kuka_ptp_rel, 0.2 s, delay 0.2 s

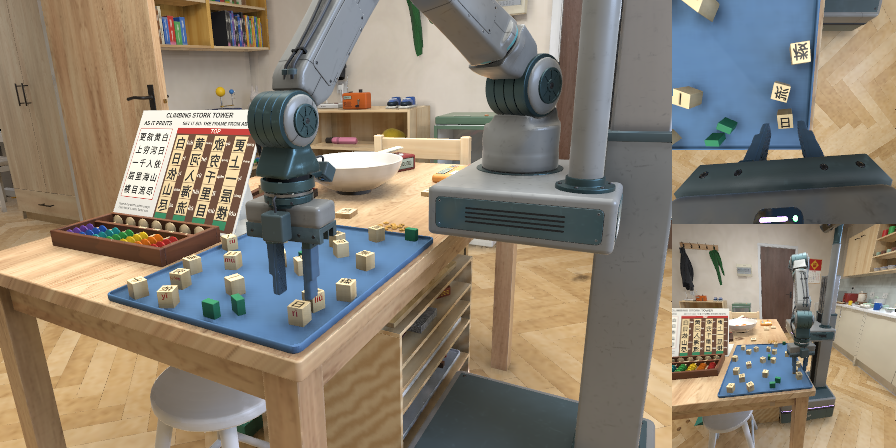R joints -65 49 12 90 -13 42 -13, 231 546 60, 0 1 -100, -100 -9 0, 38. Torso joints 496. Base. Camera -159 1058 334, 51 -81 -28, -85 -52 -5

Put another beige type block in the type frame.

PTP_REL {A1 -0.44, A2 1.35, A3 -0.36, A4 0.37, A5 -0.34, A6 -1.73, A7 0.53}
